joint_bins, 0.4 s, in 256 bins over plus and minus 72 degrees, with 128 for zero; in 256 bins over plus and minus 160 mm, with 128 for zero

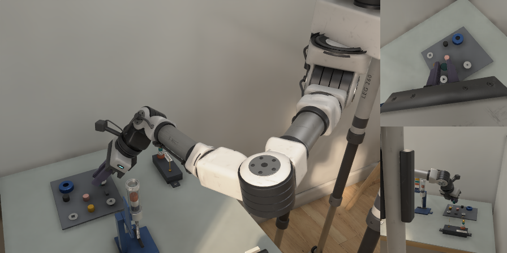R joints -34 84 101 116 140 67 -73, 768 -236 89, 62 -25 -75, -37 -93 0, 17. Torso joints 619. Base. Camera 892 515 724, -40 -74 -55, -88 47 0

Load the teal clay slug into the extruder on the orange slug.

114 137 115 141 113 138 129 29 128 128 128 128
